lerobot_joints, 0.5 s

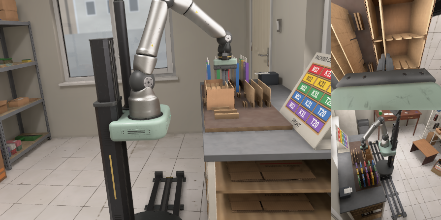R joints -41 16 -14 113 5 51 114, 427 214 981, 0 0 -100, -100 0 0, 2. Torso joints 496. Base. Camera 298 -1296 1251, -12 96 -25, 99 11 -7
{"j1.pos": -40.7, "j2.pos": 16.2, "j3.pos": -13.7, "j4.pos": 113.4, "j5.pos": 4.9, "j6.pos": 51.2, "j7.pos": 114.3, "grip.pos": 2, "t1.pos": 496.0, "forward.pos": 0.0, "left.pos": 0.0, "turn_left.pos": 0.0}

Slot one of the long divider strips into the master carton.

{"j1.pos": -40.4, "j2.pos": 17.8, "j3.pos": -13.4, "j4.pos": 114.6, "j5.pos": 5.5, "j6.pos": 48.2, "j7.pos": 113.7, "grip.pos": 0, "t1.pos": 495.9, "forward.pos": 0.0, "left.pos": 0.0, "turn_left.pos": 0.0}
